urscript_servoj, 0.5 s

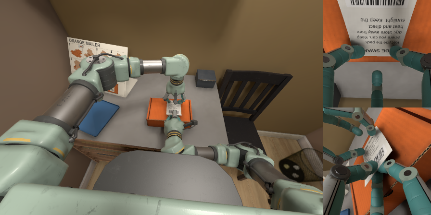R joints 38 18 -87 125 17 -130 -55, 462 -23 93, 93 1 -37, -37 -1 -93, 0, tips 0 -7 145, 4 3 146, -5 3 146. L joints 84 6 -96 76 106 -95 41, 567 -21 94, 15 0 -99, -51 86 -8, 43, tips 0 29 147, 25 -15 146, -26 -15 146. Torso joints 406. Base. Head 5 52. Camera 101 6 614, 61 5 -79, 9 -100 0
servoj([0.6640, 0.3065, -1.5111, 2.1843, 0.2943, -2.2641, -0.9601]) # right
rq_move(255) # right
set_thumb([0.000, -0.007, 0.145]) # right
set_index([0.004, 0.003, 0.146]) # right
set_middle([-0.005, 0.003, 0.146]) # right
servoj([1.4677, 0.1117, -1.6720, 1.3279, 1.8447, -1.6609, 0.7243]) # left
rq_move(178) # left
set_thumb([0.000, 0.029, 0.147]) # left
set_index([0.025, -0.015, 0.146]) # left
set_middle([-0.026, -0.015, 0.146]) # left
set_torso([0.406])
set_base([0.000, 0.000, 0.0000])
set_head([0.0880, 0.9077])

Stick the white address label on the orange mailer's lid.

servoj([0.6678, 0.3067, -1.5106, 2.1791, 0.2971, -2.2568, -0.9610]) # right
rq_move(170) # right
set_thumb([0.000, 0.022, 0.122]) # right
set_index([-0.033, -0.019, 0.106]) # right
set_middle([0.030, -0.018, 0.107]) # right
servoj([1.4430, 0.1076, -1.6743, 1.3088, 1.8170, -1.6421, 0.7064]) # left
rq_move(177) # left
set_index([0.026, -0.015, 0.146]) # left
set_base([0.000, 0.000, 0.0002])
set_head([0.0899, 0.9073])
